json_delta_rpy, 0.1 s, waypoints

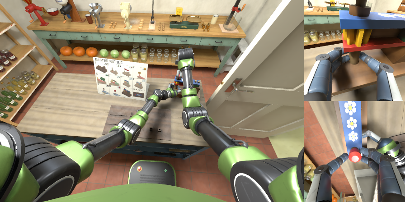R 743 -164 190, 0 0 -100, -98 19 0, 28, tips 0 -23 145, 12 22 146, -12 22 146. L 736 -162 77, 85 -40 -34, -43 -90 0, 19, tips 0 19 145, 12 -18 146, -12 -17 145. Base. Camera 105 2 820, 54 3 -84, 6 -100 0

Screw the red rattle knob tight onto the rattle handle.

{"right": {"position": {"x": -0.2, "y": 0.1, "z": -0.4}, "rotation": {"roll": 0.2, "pitch": -0.1, "yaw": 1.1}, "thumb": {"thumb_x": 0.0, "thumb_y": -0.2, "thumb_z": 0.0}, "index": {"index_x": 0.0, "index_y": -0.6, "index_z": -0.1}, "middle": {"middle_x": 0.0, "middle_y": -0.8, "middle_z": -0.1}}, "left": {"position": {"x": 0.1, "y": 0.3, "z": 0.0}, "rotation": {"roll": 0.1, "pitch": -0.1, "yaw": -0.2}, "grip": 0.04, "thumb": {"thumb_x": 0.0, "thumb_y": -19.2, "thumb_z": -7.2}, "index": {"index_x": 0.0, "index_y": 17.9, "index_z": -7.0}, "middle": {"middle_x": 0.0, "middle_y": 15.9, "middle_z": -6.0}}, "base": {"forward": 0.3, "left": 0.2, "turn_left": -0.1}}
